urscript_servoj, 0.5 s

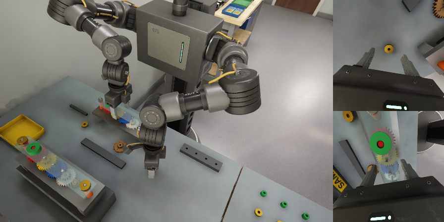R joints 116 3 -108 108 -67 19 -76, 445 -22 112, 0 0 -100, -100 -2 0, 66. L joints 109 24 -120 96 -67 16 101, 553 216 55, -1 0 -100, -86 -51 0, 74. Torso joints 680. Base. Camera 880 427 774, -60 -32 -73, -53 84 7
servoj([2.0193, 0.0473, -1.8849, 1.8808, -1.1611, 0.3371, -1.3322]) # right
rq_move(101) # right
servoj([1.9074, 0.4217, -2.0929, 1.6703, -1.1677, 0.2731, 1.7625]) # left
rq_move(84) # left
set_torso([0.680])
set_base([0.000, 0.000, 0.0000])

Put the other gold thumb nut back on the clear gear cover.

servoj([2.0646, 0.0634, -1.8619, 1.8751, -1.1793, 0.3924, -1.3567]) # right
servoj([1.9079, 0.4218, -2.0925, 1.6716, -1.1680, 0.2727, 1.7636]) # left
set_base([0.000, 0.000, -0.0004])
